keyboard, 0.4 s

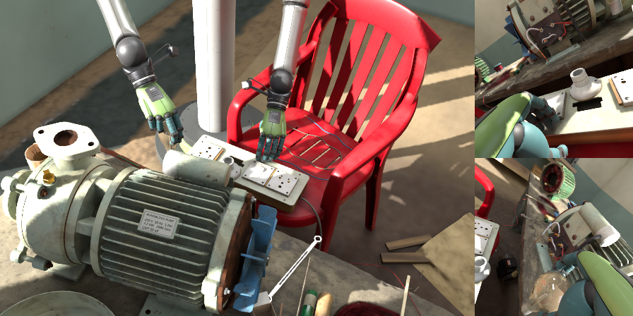R -156 875 903, 8 99 -12, 57 -15 -81, 54, tips 15 11 124, 24 81 126, 6 80 125, -10 43 56, -22 42 51. L 93 1058 1014, -19 95 -25, 7 27 96, 36, tips 15 -22 124, 21 -73 126, 4 -73 126, -12 -73 122, -28 -74 109. Camera 1563, 2 73 68, 100 -2 0

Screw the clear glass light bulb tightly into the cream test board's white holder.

R> d92 f1 w24 q10 x14 L> x1 index 0 1 0 middle 0 1 -1
